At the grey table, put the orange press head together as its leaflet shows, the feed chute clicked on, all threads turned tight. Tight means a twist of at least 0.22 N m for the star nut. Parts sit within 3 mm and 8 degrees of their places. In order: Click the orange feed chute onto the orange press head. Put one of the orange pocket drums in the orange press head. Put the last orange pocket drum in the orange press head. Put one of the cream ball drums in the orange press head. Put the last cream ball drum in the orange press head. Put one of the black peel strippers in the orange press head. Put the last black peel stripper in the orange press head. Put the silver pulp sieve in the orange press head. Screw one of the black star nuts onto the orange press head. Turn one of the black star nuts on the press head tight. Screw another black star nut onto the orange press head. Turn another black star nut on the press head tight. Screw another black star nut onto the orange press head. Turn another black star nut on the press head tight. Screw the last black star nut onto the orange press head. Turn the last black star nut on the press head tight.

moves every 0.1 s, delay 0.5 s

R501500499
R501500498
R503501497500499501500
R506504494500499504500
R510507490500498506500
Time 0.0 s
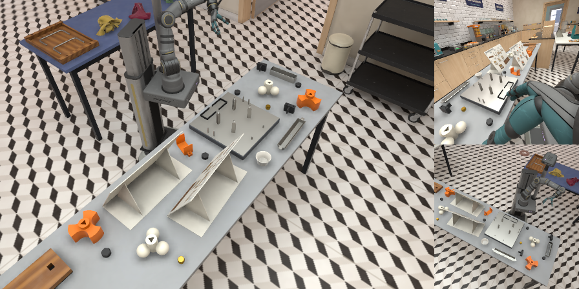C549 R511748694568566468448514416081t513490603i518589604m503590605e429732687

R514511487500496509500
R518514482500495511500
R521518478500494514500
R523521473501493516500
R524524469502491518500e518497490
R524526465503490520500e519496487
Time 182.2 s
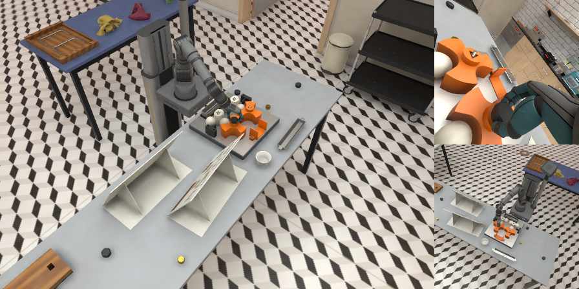C549 R526801555499600501592501462032t512518604i520562605m506562605e460730623

R500500500499550500500
R500499500499556501500
R500499499499562501500
R500499499499564501500
R500499499499564501500
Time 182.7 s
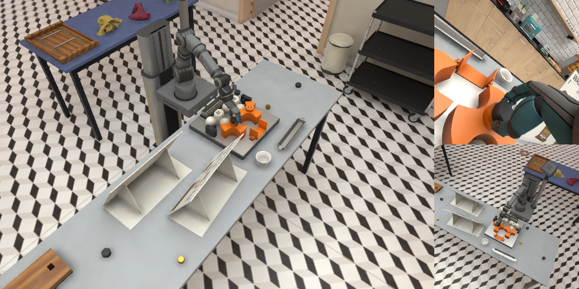C549 R526801555500600501544501410032t513519604i520563605m505563605e462728631

R500499500499563501500
R500500500499563501500
R499500500499561501500
R499500500500545501500t499512497
R499499501500525501500
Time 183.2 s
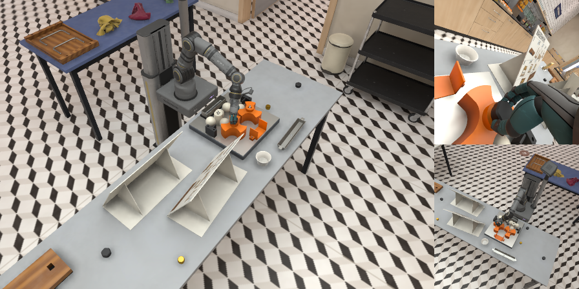C549 R526801555501600501457501410032t514518604i520563605m505562605e474733624

hold
hold
hold
R499499500500500500500
hold
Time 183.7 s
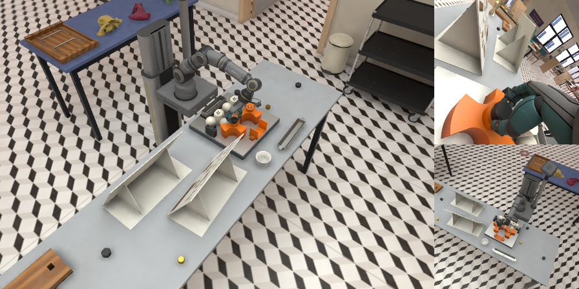C549 R527801555500600500406500466032t514518604i520562605m505562605e488745614

hold
hold
R499499500500500500500
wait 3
R499499501500499500500t499510498i499494499m500495499
Rt500504500i500498500m500498500
Rt500499500i500501500m500501500
Rt500499500i500501500m500501500
Rt500499500i500502500m500502500
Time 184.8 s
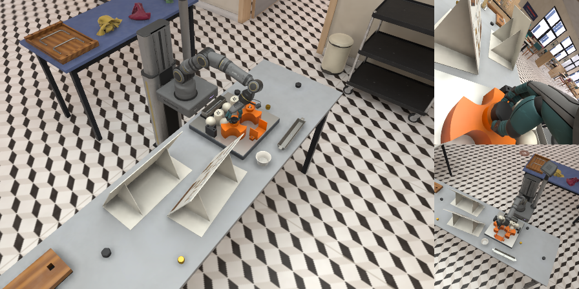C549 R526801555500600500405500469032t514517604i520562605m505562605e489745613

R500500500500496500500t500498500i500502500m500503500
R500500500500479500500t500496500i500504500m500504500
R500500499500458500500m500502500
R499499500500443500500t499497500m500501500
R499499500500438500500i499501500m500501500
R500499501500437500500
R500499500501437500500
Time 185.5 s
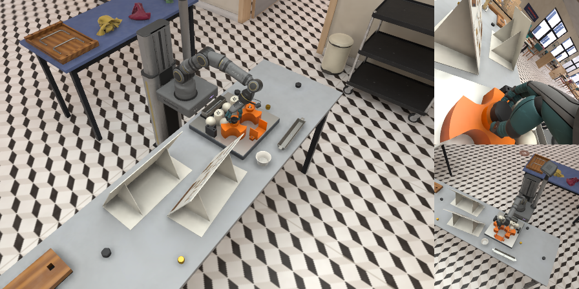C549 R527801555500600500410500456041t514513605i521566606m505566605e488744615

R500499500501437500500
R499499500500439500500
R499499500500444499500
R499499499500450499500
R500499498500454499500
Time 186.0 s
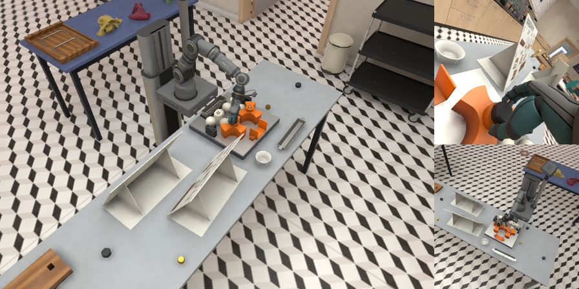C549 R527801555499600500474500404044t513511605i520568605m505567605e472731627

R500499497500455499500
R500499497500455499500
R501498498500452499500e492505475
R502499499501446499500
R501498499501441499500
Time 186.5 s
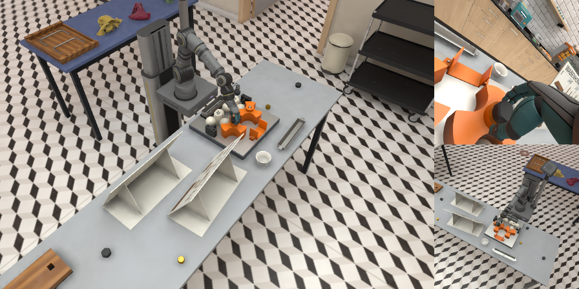C549 R526802556498600500560501420044t513511605i520568605m505567605e462728632

R501499499502438499500
R501499499502437499500
R500499499502437499500
R500500499502437500500
R500500499501437500500
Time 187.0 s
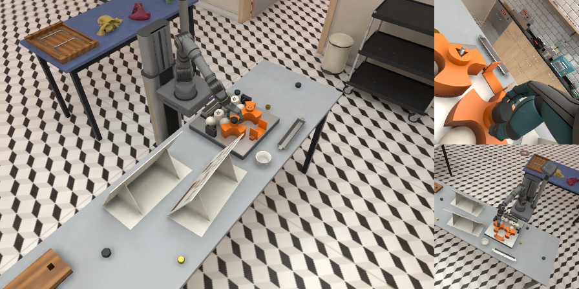C549 R526801555498600499597502477044t513511605i520568605m505567605e459731621

R500501499501447500500t500505500i500495500m500495500
R499501500501466500500t500511500i500490500m500490500
R499500500t500506500i500493500m500494500
Rt500505499i500499499m500499499
R500499500500509501500t500509498i500498499m500499499
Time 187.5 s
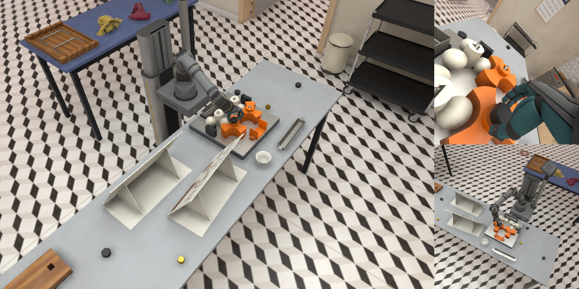C549 R527801555500600499568501573044t513511605i520568606m505567605e463745598

R500500500500529500500t501514497i499495499m500496499
R500499501500548500500m500496499
R500499501500560500500t501514497i499493499m500493498
R500499501500563500500
R500499500500563500500
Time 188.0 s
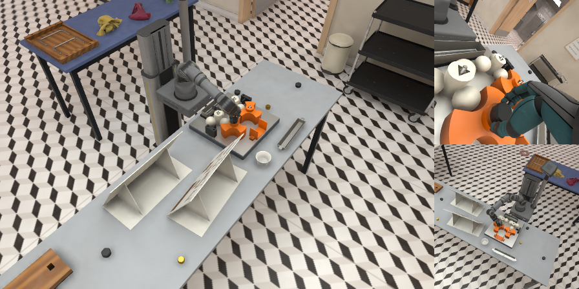C549 R526801555500600500553501585034t513516605i520563605m505562605e468752593

R500499500500563499500
R500499500499563499500
R500499500499561499500
R499499500499555500500
R500499500500549500500t504513498
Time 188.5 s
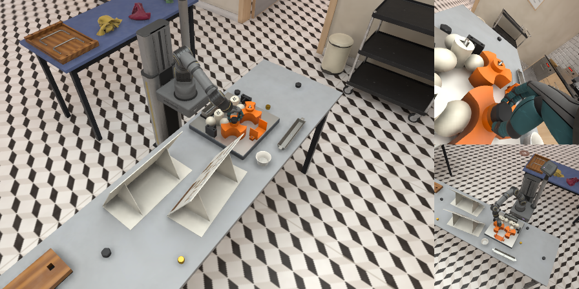C549 R526801555499600500600501508032t512517604i520562605m506562605e459736610

R500499501500546500500
R500499501500545500500
R501499501499545500500
R501499500499550500500
R501499500499556500500i499491498
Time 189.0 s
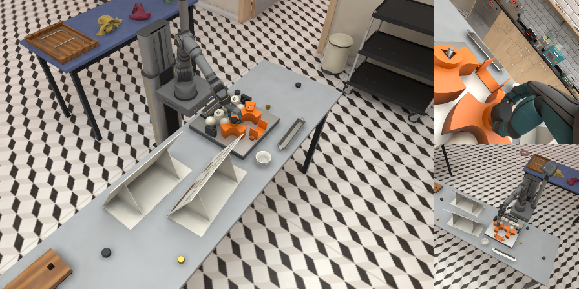C549 R526801555499600500576501435032t512518604i520563605m506563605e461728629

R500499499499561501500
R500499499499563501500
R500499500499564501500
R500499500499564501500
R500499500499564501500
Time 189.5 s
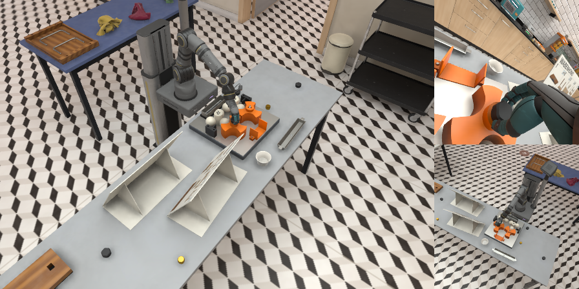C549 R526801555500600501514501401032t514519605i520564605m506563605e465729630

R500499500499562501500
R500499500500545501500
R500499500500524501500
hold
Rt500513497i499492499
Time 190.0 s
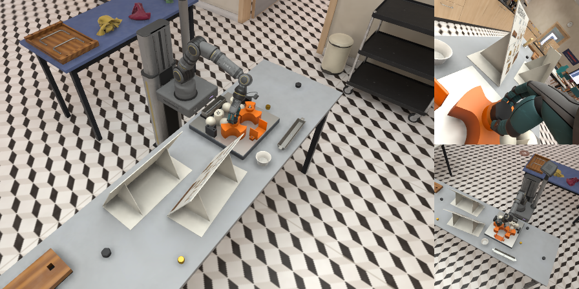C549 R526801555501600500426501433032t514518605i520563605m506562605e481737619

hold
Rt500511497i499493499m499494499
R500499500500500500500t500505499i500497499m500498499
Rt501500500i500501500m500501500
R500499500500501500500t500499500
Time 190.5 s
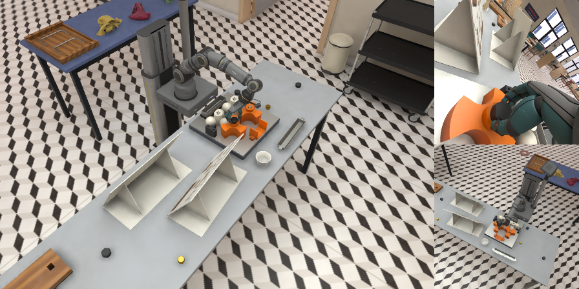C549 R526801555500600500406500467033t514517605i520563605m505562605e489745614

Rt500498500i500502500m500502500
Rt500498500i500502500m500502500
R499499500500499500500t500495500i500504500m500504500
R499500500500483500500
R500500500500463500500t499496500i500501500m500502500
R500499500500446500500
R500499500500439500500t499500500
R499499500500437500500t499500500
R499499500500437500500
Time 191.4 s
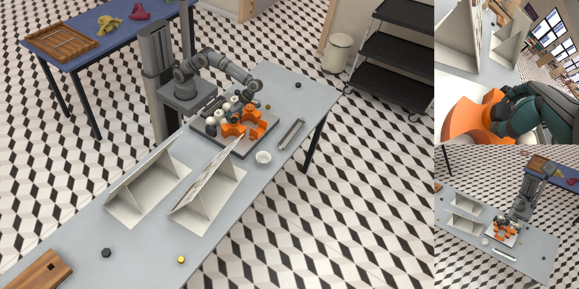C549 R526801555500600500407500463043t514512605i520568605m506567605e488744614

R499499501500437500500
R500500501500438500500
R500500500500442499500
R500499499500448499500
R499498498500453499500
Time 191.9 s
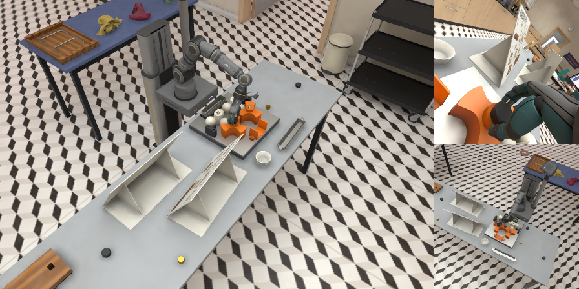C549 R526801555500600500470500405044t513511605i520568605m505568605e472731626

R499499497500456499500
R500499497500456499500
R501499497501454499500e493505477
R501499498501448499500
R501498498501442499500
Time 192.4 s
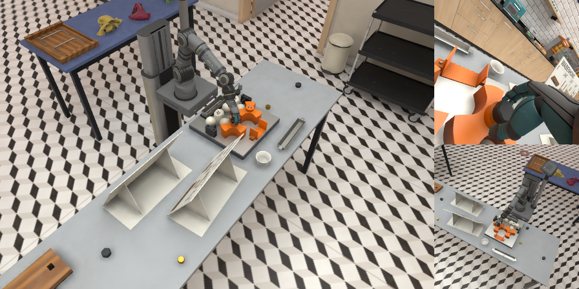C549 R526802556499600500553501415045t513511605i520568605m505568605e462728632

R502498499501438498500
R501498499501436499500
R500499499502436499500
R500500499502437500500
R500500500502437500500
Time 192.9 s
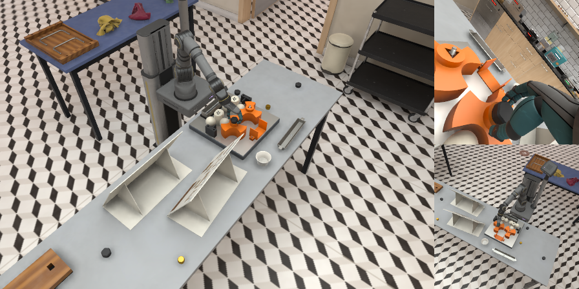C549 R526802555498600499593501464045t513511605i520568605m505568605e460730622

R500501500501443500500t500504500i500496500m500496500
R499501500501462500500t500509500i500490500m500491500
Rt500512500i500489500m500489500
R499500500500495501500t500504500i500499500m500499500
R499499500500505501500t500508498i499499499m500499499
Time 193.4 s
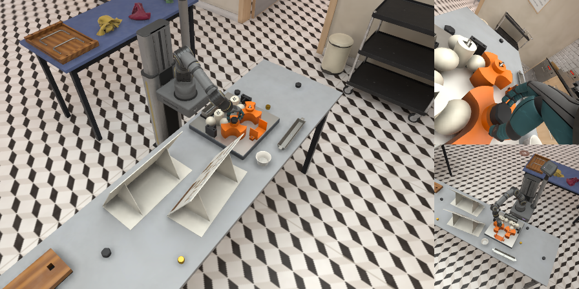C549 R527801555500600499577501564045t513511605i520568605m505568605e463744599

R500500500500525500500t501513497i499497499m500497498
R500499500500545500500i499495499m500495498
R500499501500558500500t502514497i499493499m499492498
R500499501500562500500
R500499500500564499500
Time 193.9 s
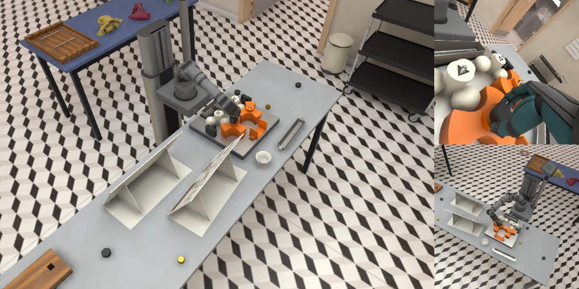C549 R526801555500600499552501585034t513516605i520562605m506563605e469752594

R500499500500564499500
R499499500500564499500
R499499500500561500500
R499499501500556500500
R500499501500550500500
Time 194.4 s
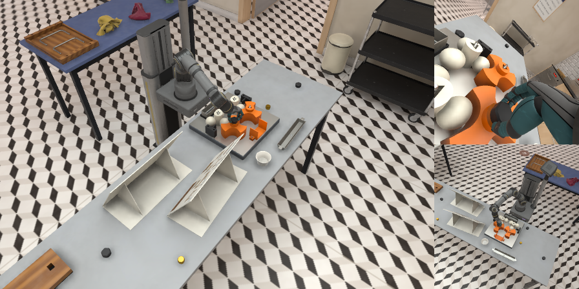C549 R526801555499600499595501531032t512517604i520561605m505562605e460736609

R500499501500546500500
R500499501500545500500
R500499501499545500500
R501499501499549500500
R501499500499555500500t502512498i499491499
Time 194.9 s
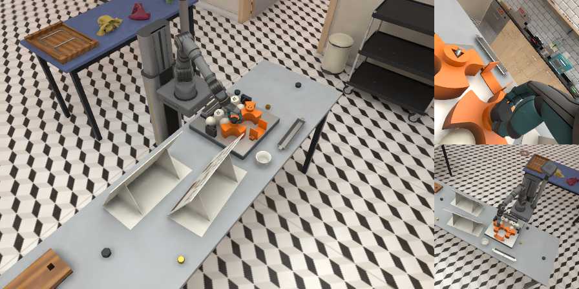C549 R526801555499600500582501443032t512518604i520562605m505563605e461728628

R501499500499561500500
R500499500499563501500
R500499500499564501500
R500499500499564501500
R501499500500564501500
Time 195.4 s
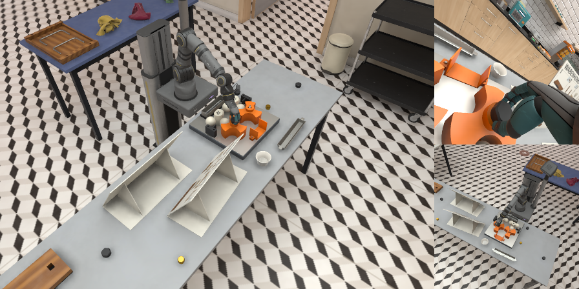C549 R526801555500600501526501403032t512518604i520563605m505563605e465728631

R501499500500563501500
R501499501500549501500
R500499501500528501500
hold
hold
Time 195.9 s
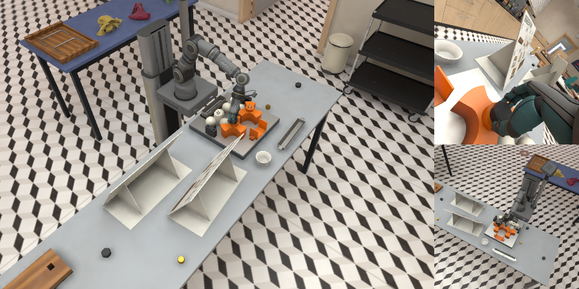C549 R526801555501600500436500423032t512517605i520562606m505562605e481737620

hold
R500499500500501500500t501509498i499495499m501495499
Rt500503500i500498500m500499500
Rt500499500i500501500m500501500
Rt500499500i500501500m500501500
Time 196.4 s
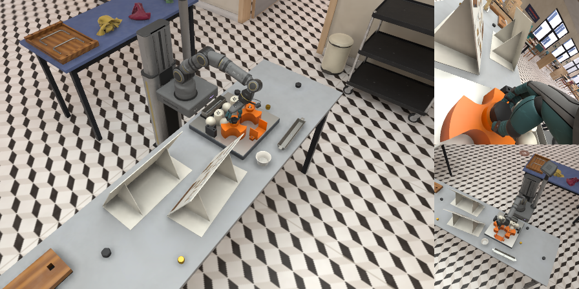C549 R526801555500600500406500467032t513517605i520561606m504561605e489745614

Rt500498500i500502500m500502500
R500500500500497500500t500497500i500502500m500502500
R500500500500482500500t500495500i500506500m500506500
R500500500500463500500i500504500m500504500
R499499500500450500500m500502500
R499499500500445500500
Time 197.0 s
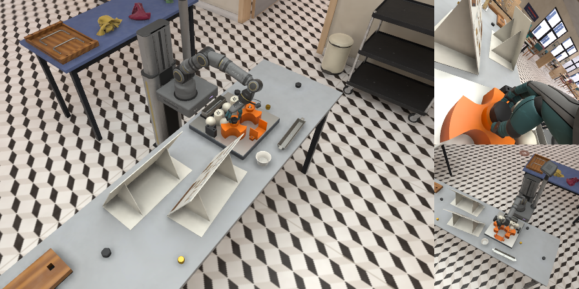C549 R526801555500600500405500468036t512515605i520564606m505564606e489745614

R499499500500444500500m501499500
R500499500500444500500
R500499500500444500500
R500499500500444500500
R500499500500445499500
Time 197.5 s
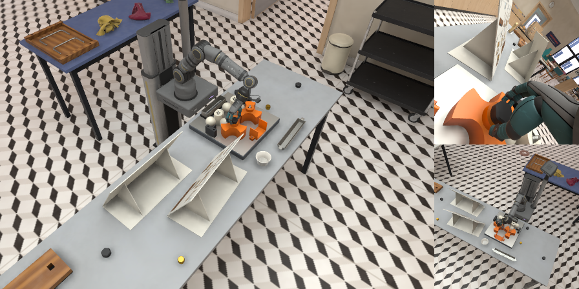C549 R526801555500600500441500419045t512511605i520568606m505568606e480736621

R499499499500448499500t500502500i500498500m500498500
R500499498500463499500t500507500i500493500m500492500
R500498498499480499500t500512500i500488500m500499500
Rt500501499i499498499m500499499
R500499500500499500500t501503499i499498499m500498499
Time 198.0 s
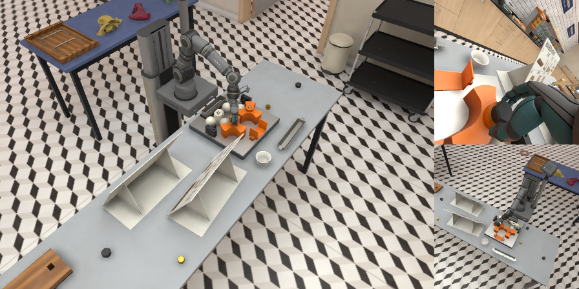C549 R526801555499600500514500401045t512510605i520568606m506567606e466729631

R500500500501513500500t501508498i499494498m500494498
R500500500501530500500t501516496i499490498m499491498
R500500500500545500500
R500500499500556500500t502516496i499488498m499489497
R500499499499564500500
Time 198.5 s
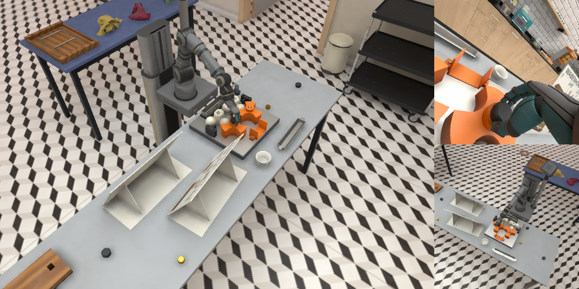C549 R526801555500600499546500411035t513517604i520564606m506564605e462728632

R499499499499568500500
R499499500499566501500e540524470
R499500500500553501500
R499500501500539501500t502514497i498491498m500491498
R499499501500529500500t505517496i498491498m500490498
